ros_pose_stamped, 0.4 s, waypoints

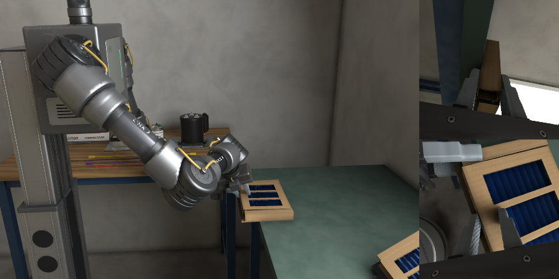R 511 24 36, 36 43 -83, 93 -19 30, 28. L 529 123 14, 97 -25 1, -1 -1 100, 29. Base. Camera 339 -1095 602, 5 95 -31, 100 -6 -2
right_pose: {position: {x: 0.5110, y: 0.0244, z: 0.0360}, orientation: {x: -0.716, y: -0.634, z: -0.289, w: 0.045}}
right_gripper: {position: 0.0276}
left_pose: {position: {x: 0.5290, y: 0.1227, z: 0.0144}, orientation: {x: 0.559, y: 0.429, z: 0.438, w: 0.559}}
left_gripper: {position: 0.0290}
base: {forward: 0.0000, left: 0.0000, turn_left: 0.000}

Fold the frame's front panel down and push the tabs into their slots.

right_pose: {position: {x: 0.5130, y: 0.0243, z: 0.0320}, orientation: {x: -0.716, y: -0.635, z: -0.287, w: 0.041}}
right_gripper: {position: 0.0249}
left_pose: {position: {x: 0.5304, y: 0.1236, z: 0.0124}, orientation: {x: 0.559, y: 0.434, z: 0.436, w: 0.555}}
left_gripper: {position: 0.0000}
base: {forward: 0.0000, left: 0.0000, turn_left: 0.001}
